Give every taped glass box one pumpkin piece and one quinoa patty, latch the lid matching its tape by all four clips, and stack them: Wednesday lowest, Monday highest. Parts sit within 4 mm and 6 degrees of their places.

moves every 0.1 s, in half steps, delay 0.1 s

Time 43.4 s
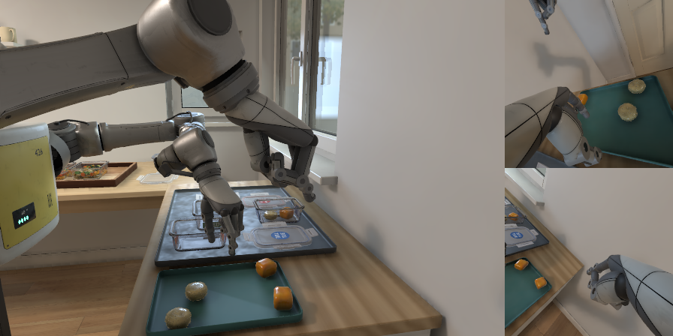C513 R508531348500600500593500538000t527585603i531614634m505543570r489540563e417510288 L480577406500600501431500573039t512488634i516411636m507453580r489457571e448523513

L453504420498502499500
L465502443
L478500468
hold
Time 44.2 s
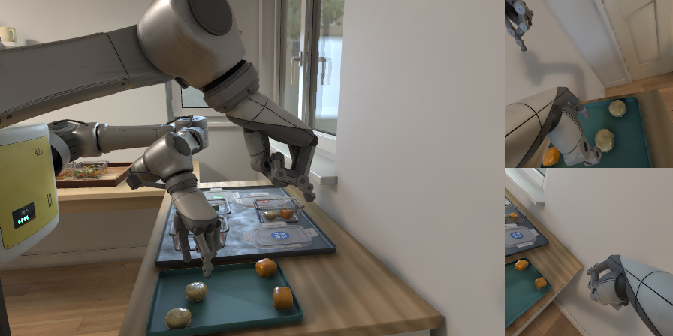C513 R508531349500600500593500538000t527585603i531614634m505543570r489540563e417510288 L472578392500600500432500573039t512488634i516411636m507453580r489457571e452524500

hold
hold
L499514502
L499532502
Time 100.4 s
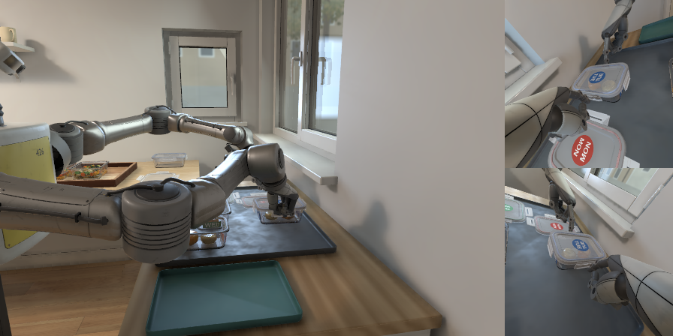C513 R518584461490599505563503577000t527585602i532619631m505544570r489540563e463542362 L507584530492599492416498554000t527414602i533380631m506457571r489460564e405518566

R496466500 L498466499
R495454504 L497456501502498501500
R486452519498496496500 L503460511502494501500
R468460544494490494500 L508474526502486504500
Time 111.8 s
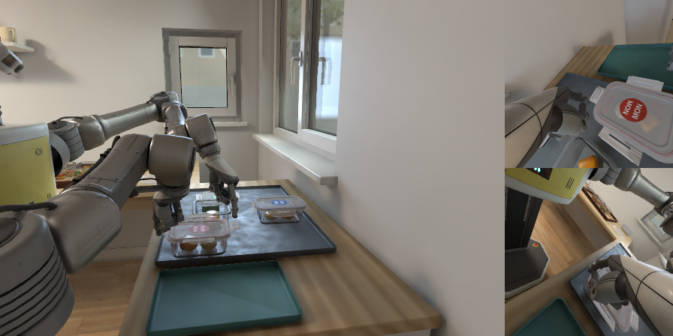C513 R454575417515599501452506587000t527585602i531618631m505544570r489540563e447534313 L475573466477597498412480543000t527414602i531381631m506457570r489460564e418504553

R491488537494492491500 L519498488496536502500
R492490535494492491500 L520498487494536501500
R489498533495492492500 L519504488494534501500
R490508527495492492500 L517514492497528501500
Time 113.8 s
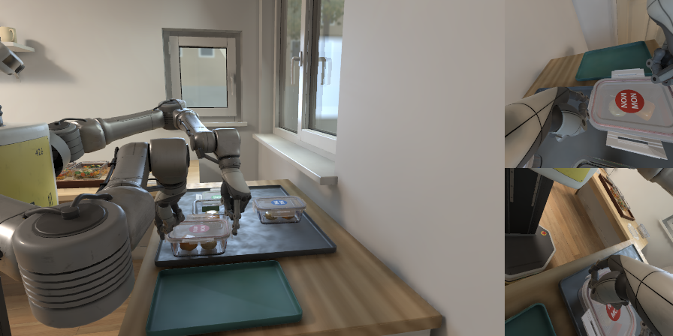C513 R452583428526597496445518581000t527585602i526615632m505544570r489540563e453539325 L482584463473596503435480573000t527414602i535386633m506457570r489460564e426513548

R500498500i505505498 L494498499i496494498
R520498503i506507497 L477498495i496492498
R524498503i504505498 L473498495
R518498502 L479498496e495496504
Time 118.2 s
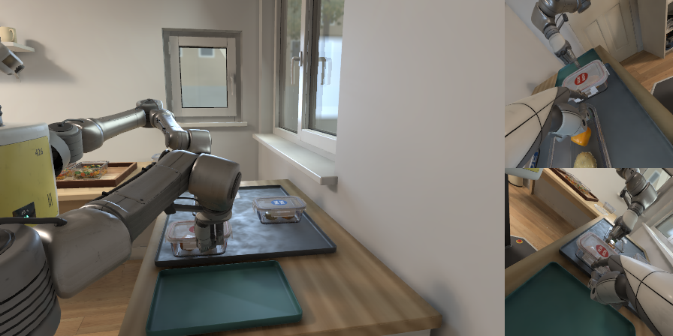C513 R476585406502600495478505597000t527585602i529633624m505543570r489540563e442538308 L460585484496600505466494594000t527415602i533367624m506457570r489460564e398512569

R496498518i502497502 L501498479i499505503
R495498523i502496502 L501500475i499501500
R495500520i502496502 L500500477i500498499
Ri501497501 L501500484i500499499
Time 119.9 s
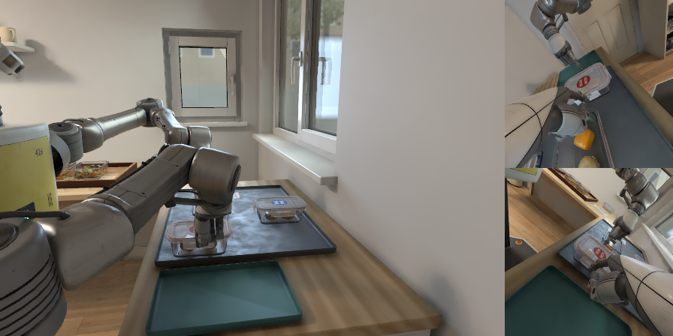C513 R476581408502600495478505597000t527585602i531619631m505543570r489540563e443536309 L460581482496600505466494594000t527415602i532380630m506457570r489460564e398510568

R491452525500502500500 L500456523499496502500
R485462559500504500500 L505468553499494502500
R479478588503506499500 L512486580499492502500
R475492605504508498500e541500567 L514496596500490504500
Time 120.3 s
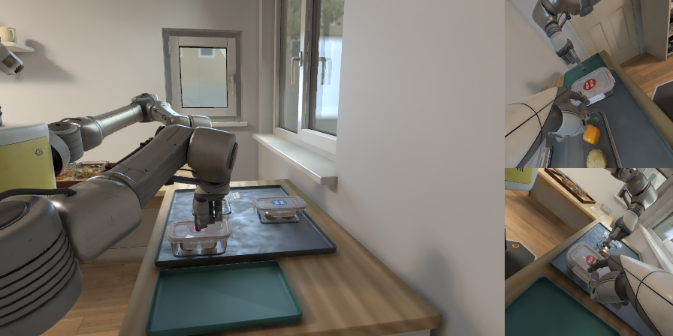C513 R474572416502600496480505598000t527585602i531618631m505543570r489540563e449533317 L461573490496600504463495593000t527415602i531381631m506457570r489460564e390507571

R474498606504508498500 L514500600500488504500
R473500608504506498500 L512500599501488503500
R473502608504506498500 L513498597499490502500
R473502608504508498500 L513498597499490502500
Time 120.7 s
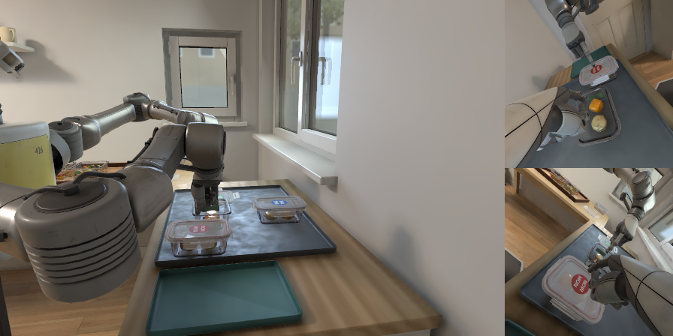C513 R469572440503600497485503599000t527585602i531618631m505543570r489540563e457534334 L464573512493600502456495590000t527415602i531381631m506457570r489460564e381507574

R473502608505508496500 L513500597501488503500
R474504606505508496500 L513506597501488503500
R473504605505508496500 L514510596501488503500
R474502606505508496500e513502602 L515514598501490503500
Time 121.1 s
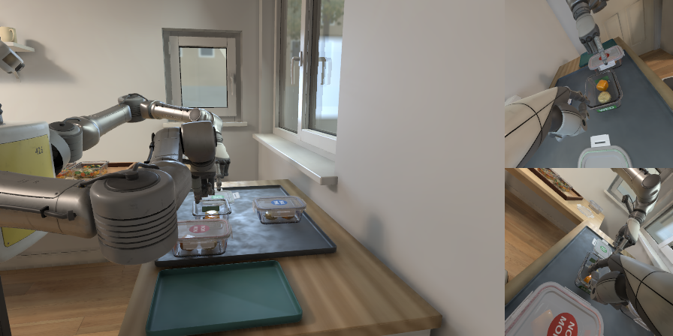C513 R464573463504600498491502600000t527585602i531618631m505543570r489540563e462535355 L467575533491600500449495586000t527415602i531381631m506457570r489460564e377508575

R473504608505506496500e505502602 L513516597501490503500e508508498
R473506608504506498500 L513516597501488503500e514504497
R474508606505508496500 L514512596502488501500
R475518602505508496500 L513516593501490503500
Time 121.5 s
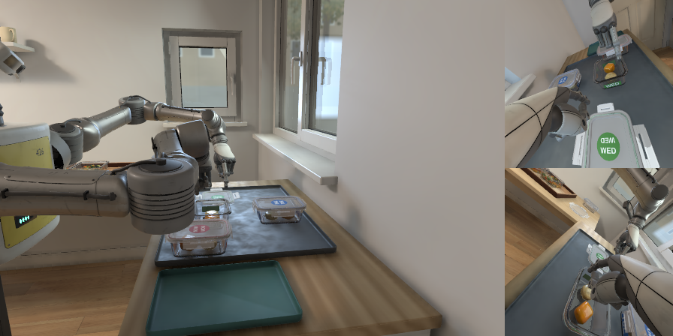C513 R458574487506600500496500600000t527585602i531618631m505543570r489540563e463535377 L470578555489599498442495581000t527415602i531381631m506457570r489460564e379510575

R475528602505508496500 L513516590499490502500
R476536600505508496500 L513516590499490502500
R477538594505506496500 L510516586502490501500
R483528574504504498500 L509510566502492501500
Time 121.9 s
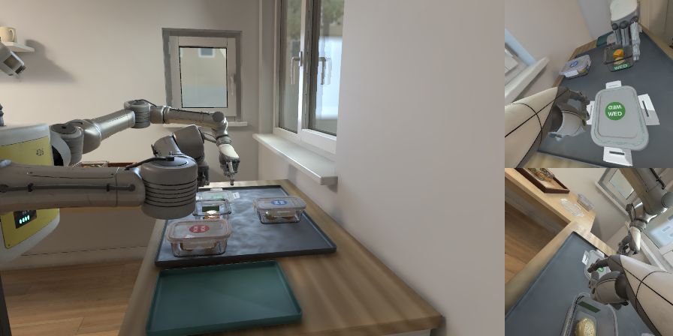C513 R454581509508600501502499600000t527585602i531618631m505543570r489540563e458540398 L474582575488599496436495577000t527415602i531381631m506457570r489460564e385515574

R488518547504504498500 L505504541502494501500
R494508522 L501500517
R497502505 L500498504
R498500499
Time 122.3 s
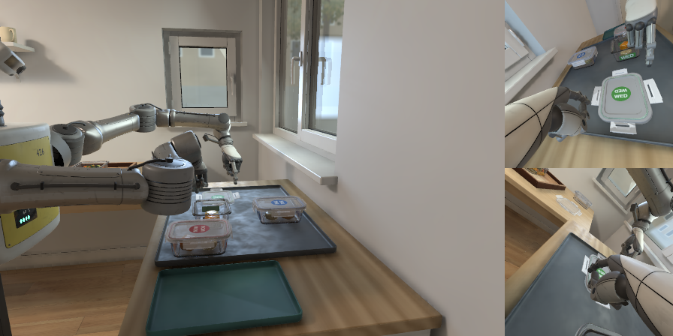C513 R452584519509600502504497600000t527585602i531618631m505543570r489540563e455542404 L475584583487599496433495574000t527415602i531381631m506457570r489460564e388517574

hold
hold
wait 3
L498496496
R498498496
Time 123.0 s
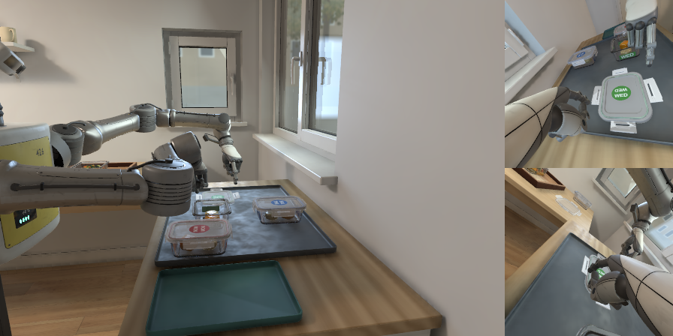C513 R452584519509600503504497600000t527585602i531618631m505543570r489540563e455542404 L475584583487599496433494574000t527415602i531381631m506457570r489460564e388517574

L498496496
R499496497 L498496496
hold
R499498497
R499506497 L498504496e514500497
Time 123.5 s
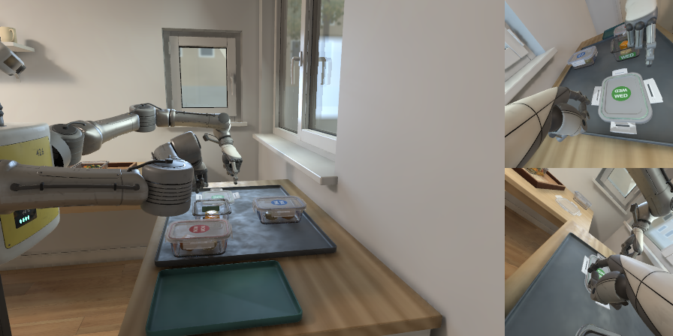C513 R452584518509600503504497600000t527585602i531618631m505543570r489540563e456542404 L475584583487599496433494574000t527415602i531381631m506457570r489460564e388517574

R498520499 L498518496
R498532499 L499530497
R498536499 L498536499
R498530499 L497530498
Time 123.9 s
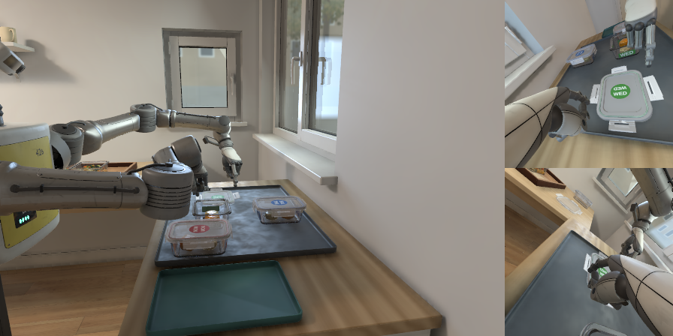C513 R452590518509600503504497600000t527585602i531618631m505543570r489540563e455546404 L475589583487599496433494574000t527415602i531381631m506457570r489460564e389519574

R497522498e497510501 L498522496
R498516499 L494512494
R502508504 L492508490
R505504508 L491502488
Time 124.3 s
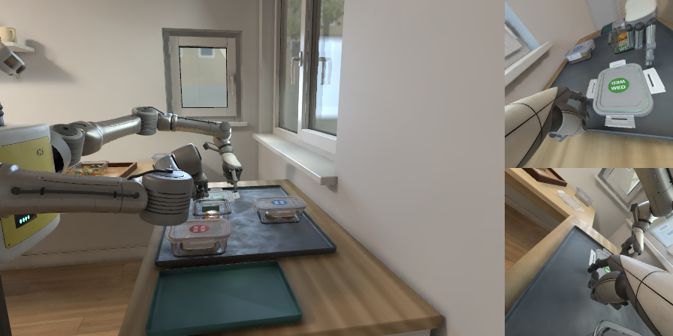C513 R452595519509600503504497600000t527585602i531618631m505543570r489540563e455547404 L474594583487599496433494574000t527415602i531381631m506457570r489460564e388520574

R507500511 L491500485
R505498510 L490496487
R505496508 L491496488
R502492504i499500500 L494492491
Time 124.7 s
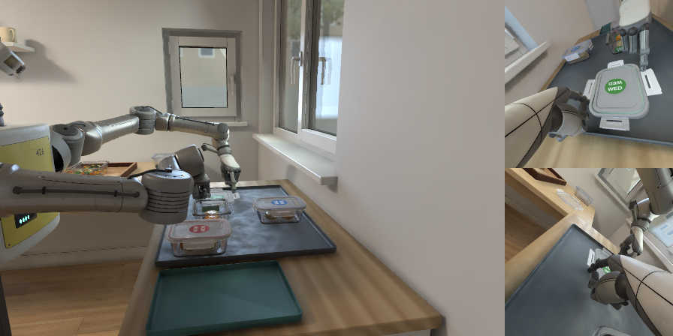C513 R453595521509600503504497600000t527585602i532617631m505543570r489540563e454547406 L473594580487599496433494574000t527415602i530381631m506457570r489460564e386519575

R502484501i498503500 L496484495
R501464494 L498464492i503501500
R502438485i497504499 L497438482i504501500
R502424466i497504499 L497424463
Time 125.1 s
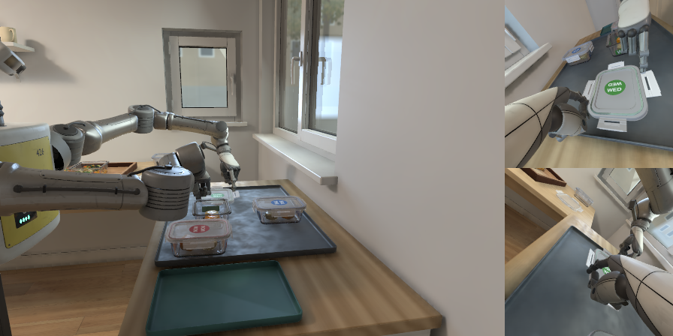C513 R454590521509600503503497600000t527585602i533616632m505543570r489540563e455543406 L473589579487599496433494574000t527415602i528382631m506457570r489460564e384516575

R502424440i496505498 L497424437i505500500
R503438415 L499438415i505500500e485472498
R505456400i496505498 L499456398i506500500e490474496
R504472394i496507497 L499472391
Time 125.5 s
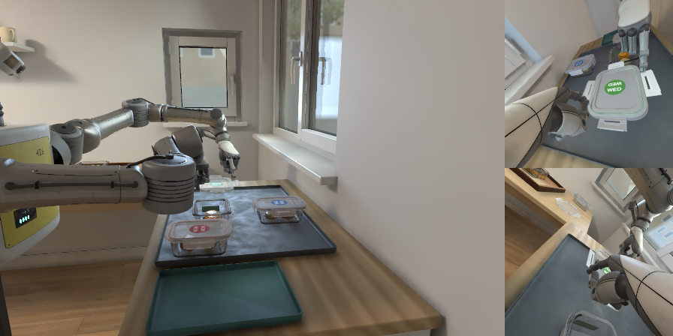C513 R454576508509599503503496600000t527585602i532615632m505543570r489540563e460538390 L473576566488599496432494573000t527415602i529381631m506457570r489460564e379509575

R503484392i496508497e518494398 L498484388i506500500
R504490390i496509497 L499488387
R504490387 L499490387i506501500
R503490389i496508497 L499492387i507501500
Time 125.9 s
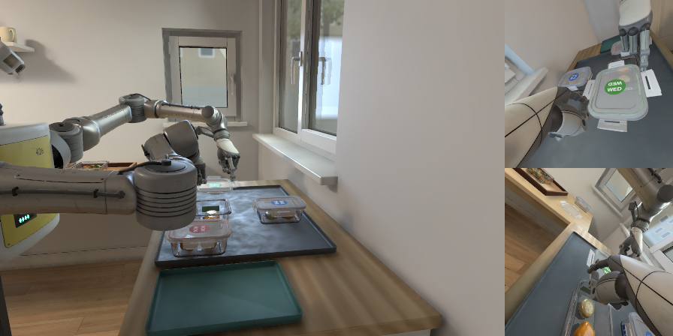C513 R455573485509599504503496600000t527585602i532618632m505543570r489540563e463537368 L474572543487599497432494573000t527415602i530381631m506457570r489460564e379507574

R502490391 L500490390
R502492405i495507497 L500490404
R501494430 L499494429
R500496458 L497498456
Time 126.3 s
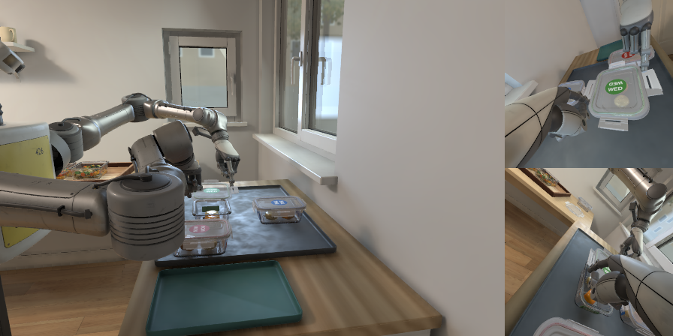C513 R455572463509599504503496600000t527585602i531619631m505543570r489540563e461537349 L474571523487599497432494573000t527415602i532382631m506457570r489460564e384507573

R502498482 L496498479
hold
Ri497505497
Li504500499
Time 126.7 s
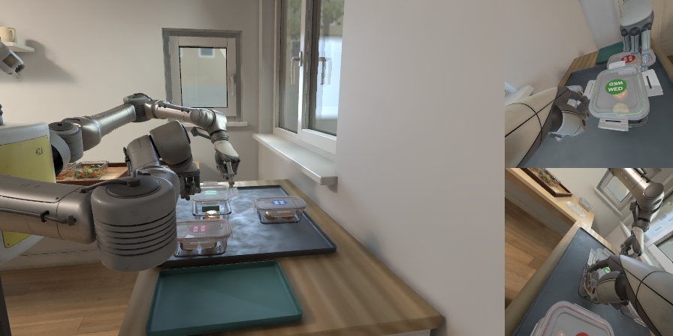C513 R455572460509600503503497600000t527585602i530620631m505543570r489540563e461537347 L475571520487599496432494573000t527415602i532382631m506457570r489460564e384507573

Ri497505498
Ri497504498
R501496498 Li504500500
Ri497504498 Li504501500
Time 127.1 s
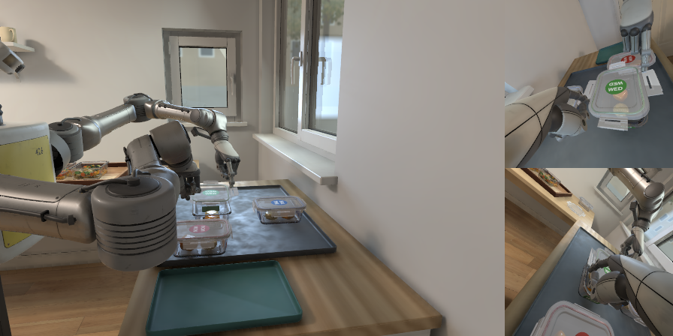C513 R455572460509600503503497600000t527585602i530619630m505543570r489540563e461537347 L475571519487599496432494573000t527415602i532381630m506457570r489460564e385507573

Ri498503499
R501498498 Li503500500
Li503501501
Ri498503499
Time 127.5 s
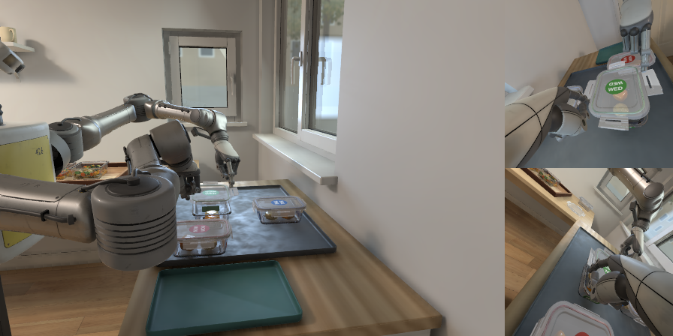C513 R455572460509600503503497600000t527585602i531618631m505543570r489540563e461537347 L474571519487599496432494573000t527415602i532381631m506457570r489460564e385507573

Li503500500
Ri498503499
R501504498 L496506495
R501516498 L497518498498502499500e507500497
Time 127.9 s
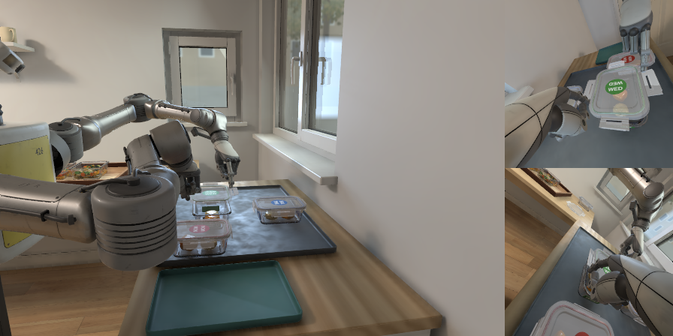C513 R455572460509600503503497600000t527585602i531618631m505543570r489540563e461537347 L474571519487599496432494573000t527415602i532381631m506457570r489460564e385507573

R503528499i498505499 L496530500i502500500e508506498
R504538498i498504499 L496538500
R501536498i498505499 L496538500
R501526498 L497528498
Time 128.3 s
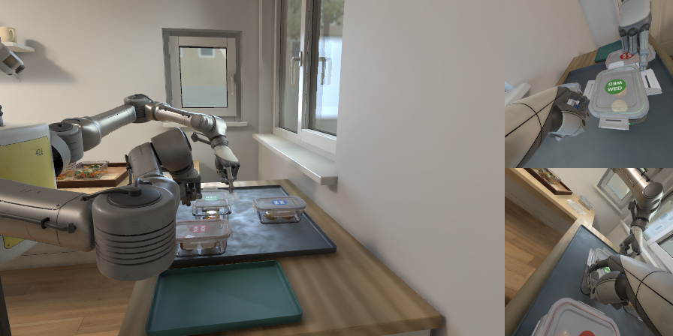C513 R455579460509600503503497600000t527585602i531618631m505543570r489540563e460542346 L474578520488599495432495573000t527415602i531381631m506457570r489460564e385509573

R501516498 L497518498
R498512499 L496510495
R498508499502502501500i498503498 L498506496
R499504502 L497506498i503500499
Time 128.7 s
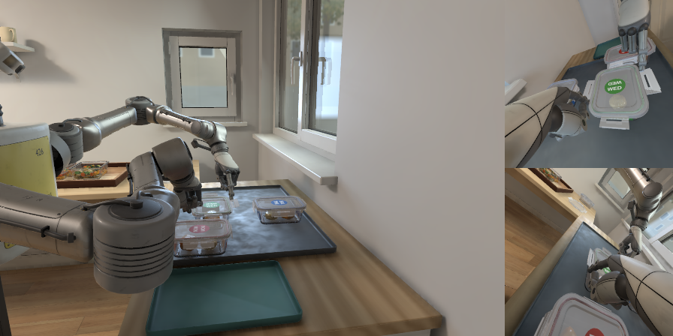C513 R455582460509600503503497600000t527585602i531619632m505543570r489540563e460545346 L474582520488599495432495573000t527415602i531381631m506457570r489460564e385510573

R501504503i498504498 L496504502i503500499
R499504506i498505498 L495504504
R499502509 L497502505
R499500509 L496502507
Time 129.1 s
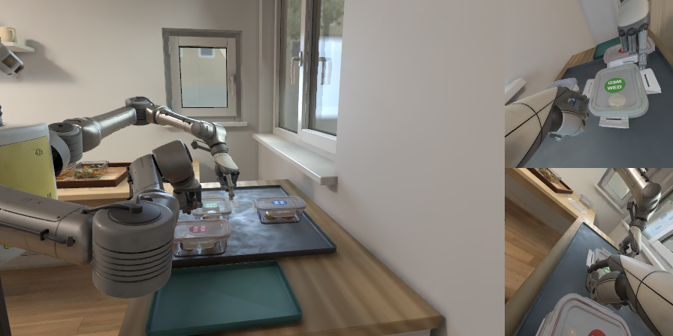C513 R455583461508600504503496600000t527585602i531617632m505543570r489540563e460546347 L474582521488599495432496574000t527415602i532379630m506457570r489460564e385510573

R500500504i498507497
R498500499 L498500499i502502501
R499502494 L499500497i501505503
R495502492 L503502499i501503502
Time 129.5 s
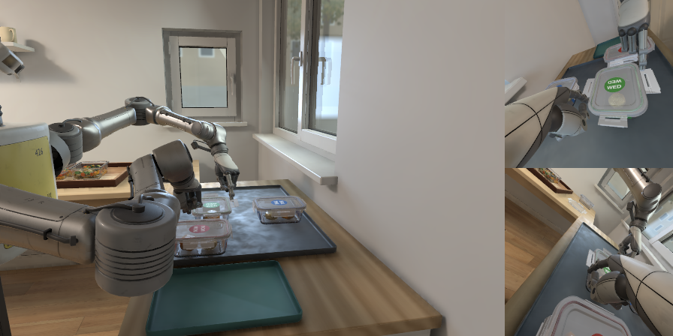C513 R455583461508600504503496600000t527585602i531618631m505543570r489540563e460546347 L474583522488599495432496574000t527415602i532378629m506457570r489460564e385510573

R493502493i498506498 L505502503i501505502
R491502492 L507502507
R489502491i500503499 L506500509i500504501
R491500492 L504498505i498500500
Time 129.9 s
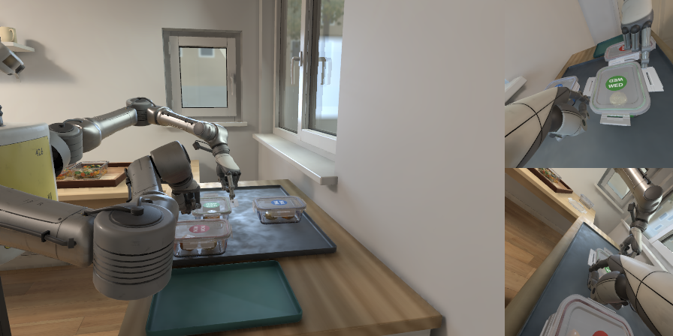C513 R454584460508600504504496600000t527585602i529623630m505543570r489540563e460547346 L475583523488599495433495574000t527415602i533382631m506457570r489460564e386511573

Ri502498501 L502498501i498498500
R496498495i502496502 L500498500
Ri501495502
R497500498
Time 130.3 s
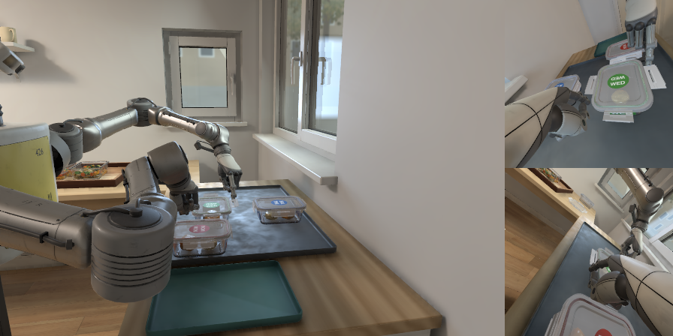C513 R453584459508600503504496600000t527585602i531621631m505543570r489540563e460547345 L476584524488599495433495574000t527415602i531381632m506457570r489460564e387511573

hold
hold
hold
R498480499 L499482497
R499464502498496499500 L499466494
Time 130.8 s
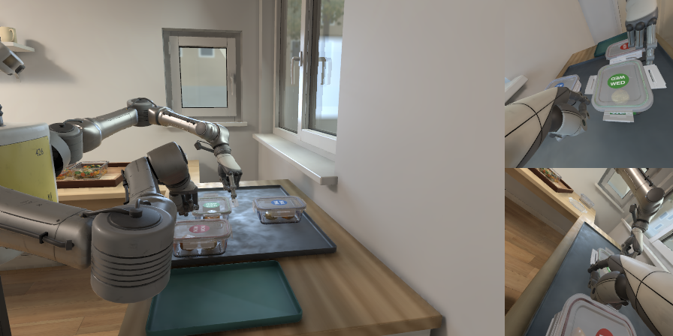C513 R453584459508600503504496600000t527585602i531619631m505543570r489540563e460546346 L476583524488599495433495574000t527415602i531381632m506457570r489460564e386511573

R503456511495488497500 L498458487503498502500
R506460520493478496500 L499460478504494505500
R508470529491470495500 L501470472506494506500
R511482532490466494500 L503482469505494508500e526488488
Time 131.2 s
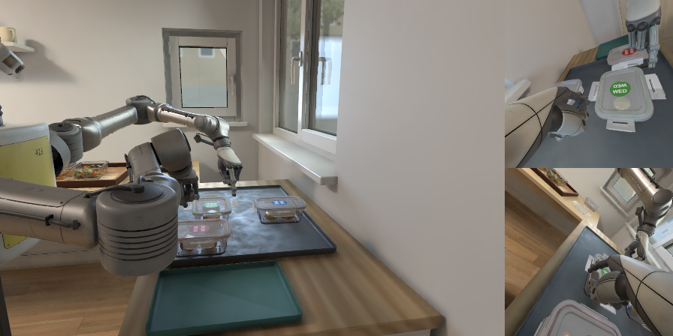C513 R454576462510599501495500600000t527585602i531619631m505543570r489540563e461538349 L476576522486599497432493573000t527415602i531381632m506457570r489460564e387509572

R512488533490466494500 L502490466505494508500
R511490532491466492500 L502490466506494506500
R508490533491464492500 L501492468507494507500
R508490533492464490500 L501492468506494509500
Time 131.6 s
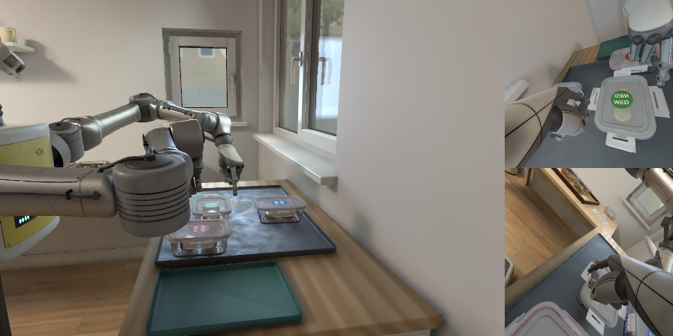C513 R457573470516599496467509594000t527585602i531619631m505543570r489540563e463529364 L477573515480598500429485569000t527415602i531381632m506457570r489460564e393506570

R510496530494466491500 L503498469505494508500
R508504526495472492500 L502508473504494505500
R502522515497482493500 L502522482502496504500
R496536507498490496500 L502534489
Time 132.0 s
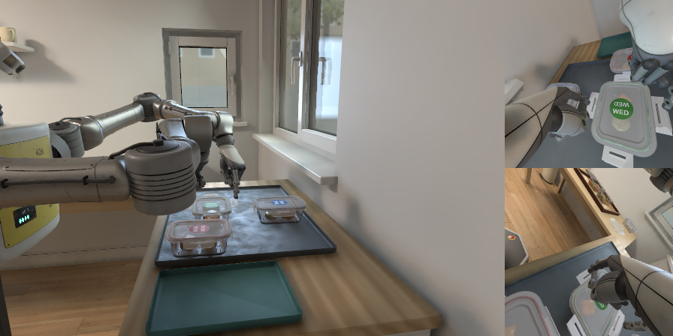C513 R459574476523597496447516583000t527585602i531619631m505543570r489540563e463528373 L478574509475597503427479565000t527415602i531381632m506457570r489460564e397507568

R500538500 L499538494i500499499
R506532499501500498500 L492534498i500498499
R514520499502502492500 L482520496499500506500i500499499
R522508502502500485500e500496500 L471508494499500513500i500501500
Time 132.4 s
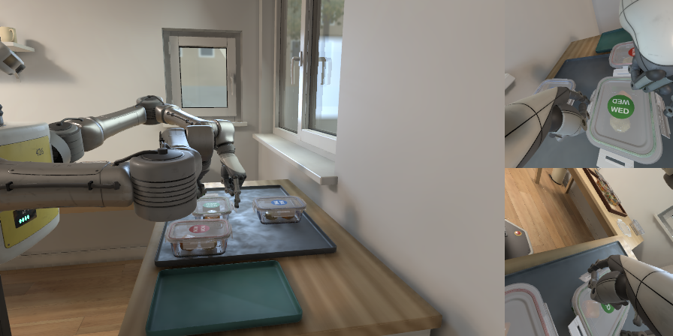C513 R460581477524597496445517582000t527585602i532619631m505543570r489540563e463532373 L477582508474597503427479565000t527415602i531379630m506457570r489460564e398510568

R529498502503500476500 L466500493498500522500e511496493
R531494503503502472500 L466496493497502528500i503505502e519494488
R525494501502504478500i495495502 L474496493498502522500i504509504
R514496499i491492504 Li507513506
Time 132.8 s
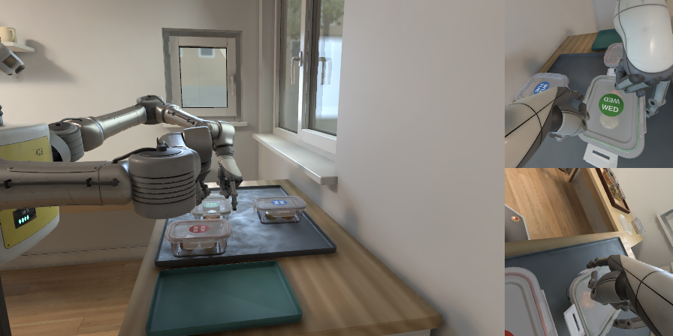C513 R465581478538592499446523581000t527585602i542628626m505543570r489540563e463530373 L472582508460592500429469564000t527415602i523367624m506457570r489460564e400508567

R499502497500506504500i487489506 L499502497501506494500i510516508
R484506495498506518500i486487507 L514506499503508480500i511518508
R469508493495506523500i487487506 L528506501505508477500i509518508
R463506491495506520500i490489504 L536504503504506479500i507516506
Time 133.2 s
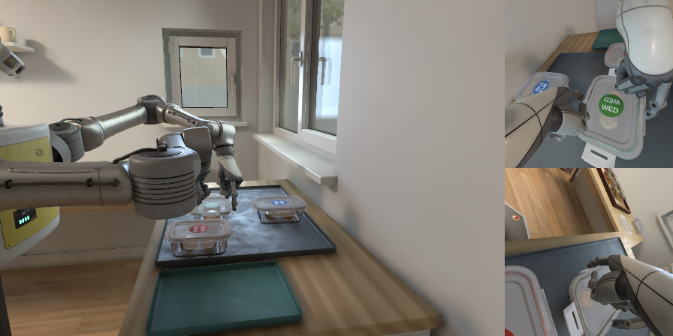C513 R463582477531595498445520581000t527585602i534623629m505543570r489540563e463532373 L474582508467594501427474563000t527415602i530375628m506457570r489460564e399509567

R468502492i493489504 L530502504501502487500i504515505
R480500495500502504500i500500501 L518500502i500503501
R501498498i504505499 L495498497501502498500i497494498
R518498502i505506498 L478496494i496491497
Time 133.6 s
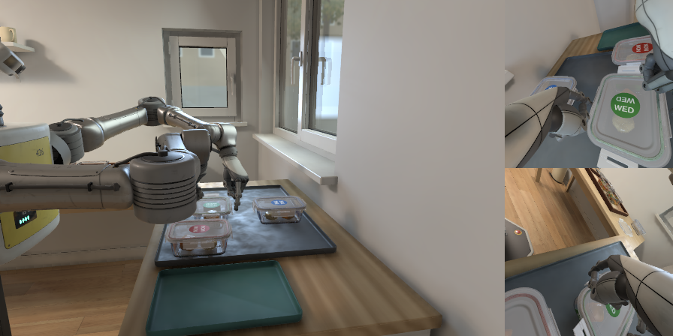C513 R457583476524597495445517582000t527585602i527614633m505543570r489540563e463532373 L480583509474597502426479564000t527415602i534389634m506457570r489460564e400510567

R522498502 L473496495
R518498502 L477498495
R510498499 L486498496
hold
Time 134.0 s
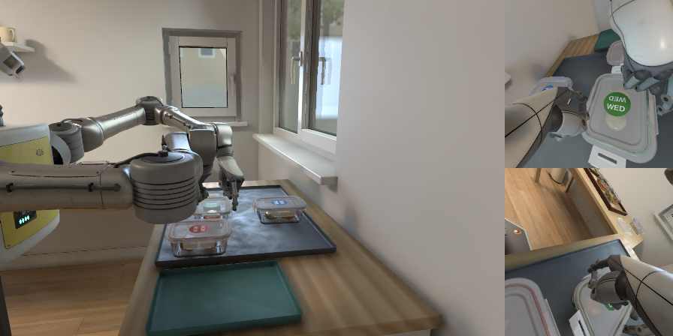C513 R462583477523597495445517582000t527585602i531619631m505543570r489540563e463533373 L475583508475597503427479564000t527415602i530381631m506457570r489460564e397509568

hold
hold
R495498497 L501498498
R490498496 L506498499i502502501
R486496496 L512496500
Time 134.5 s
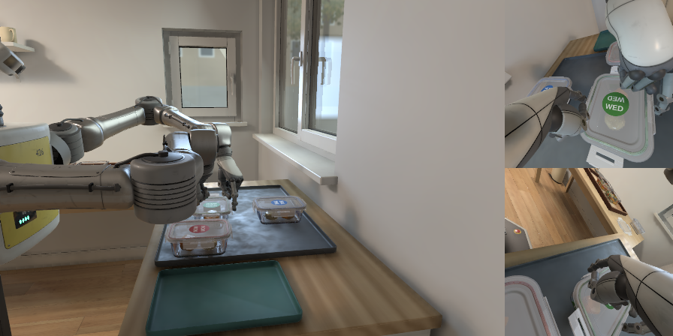C513 R462583477524597495445517582000t527585602i532619631m505543570r489540563e463533373 L475583508475597503426479564000t527415602i530381631m506457570r489460564e397509568

R483494497 L514492499
R486486496 L510486499i499499500
R492478498 L503478499
R498470496 L497470501
